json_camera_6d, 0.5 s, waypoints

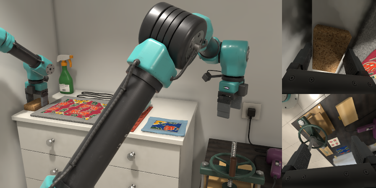R 298 51 916, 1 95 31, 62 -24 75, 94. L -517 39 1354, -6 94 33, 94 16 -29, 73. Camera 485, -1 -95 -31
{"right": {"position": [0.298, 0.051, 0.916], "rotation": [-0.785, -0.185, 0.591, 0.620, -0.244, 0.746], "gripper": 0.094}, "left": {"position": [-0.517, 0.039, 1.354], "rotation": [0.324, -0.292, 0.900, 0.944, 0.164, -0.286], "gripper": 0.073}}

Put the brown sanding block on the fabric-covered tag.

{"right": {"position": [0.298, 0.051, 0.916], "rotation": [-0.785, -0.185, 0.591, 0.619, -0.244, 0.746], "gripper": 0.094}, "left": {"position": [-0.517, 0.034, 1.353], "rotation": [0.324, -0.292, 0.900, 0.944, 0.165, -0.286], "gripper": 0.047}}
